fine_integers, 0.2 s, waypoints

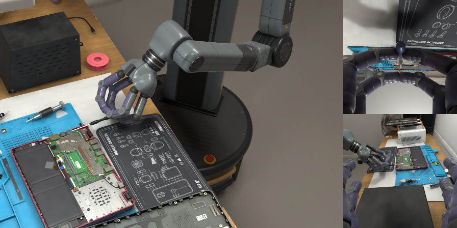R 501 -374 261, 61 73 -29, 74 -66 -9, 151, tips 22 -87 176, 22 87 176, -22 87 176, -22 -87 176. L 623 -81 62, 54 -45 -71, 64 76 0, 4, tips 22 12 156, 22 -11 156, -22 -7 155, -22 7 155. Camera 1526 309 1039, -70 -17 -70, -31 95 9
50059,-37439,26054,-19962,-8173,-14148,15130,2211,-8739,17601,2211,8719,17607,-2211,8719,17607,-2211,-8719,17607,62271,-8087,6160,8190,22400,-3341,375,2208,1205,15604,2211,-1089,15634,-2211,-728,15476,-2211,729,15479

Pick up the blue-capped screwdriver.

50046,-37423,26068,-19964,-8174,-14146,15130,2211,-8739,17601,2211,8718,17607,-2211,8718,17607,-2211,-8718,17607,65130,-6180,6320,8440,22262,-3586,0,2209,259,15040,2211,423,14748,-2211,469,14768,-2211,-392,14737
